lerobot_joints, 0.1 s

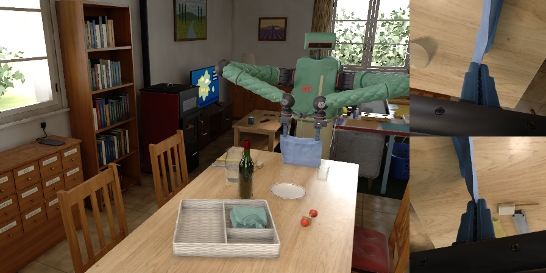R joints 105 36 -113 118 93 -71 -14, 657 -75 206, 0 0 -100, 100 5 0, 2. L joints 100 42 -109 120 91 -76 -10, 649 111 205, 0 0 -100, -100 -5 0, 2. Torso joints 694. Base. Camera 2655 321 811, -87 -40 -30, -42 91 0
{"right_j1.pos": 104.7, "right_j2.pos": 36.1, "right_j3.pos": -113.5, "right_j4.pos": 117.9, "right_j5.pos": 93.1, "right_j6.pos": -71.4, "right_j7.pos": -13.7, "right_grip.pos": 2, "left_j1.pos": 100.4, "left_j2.pos": 41.6, "left_j3.pos": -108.6, "left_j4.pos": 120.1, "left_j5.pos": 90.5, "left_j6.pos": -75.8, "left_j7.pos": -9.9, "left_grip.pos": 2, "t1.pos": 694.4, "forward.pos": 0.0, "left.pos": 0.0, "turn_left.pos": 0.0}

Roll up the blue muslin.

{"right_j1.pos": 106.0, "right_j2.pos": 36.5, "right_j3.pos": -111.7, "right_j4.pos": 116.3, "right_j5.pos": 95.9, "right_j6.pos": -73.6, "right_j7.pos": -16.2, "right_grip.pos": 3, "left_j1.pos": 101.9, "left_j2.pos": 41.1, "left_j3.pos": -106.7, "left_j4.pos": 118.1, "left_j5.pos": 93.5, "left_j6.pos": -77.9, "left_j7.pos": -11.8, "left_grip.pos": 4, "t1.pos": 694.4, "forward.pos": 0.0, "left.pos": 0.0, "turn_left.pos": 0.0}
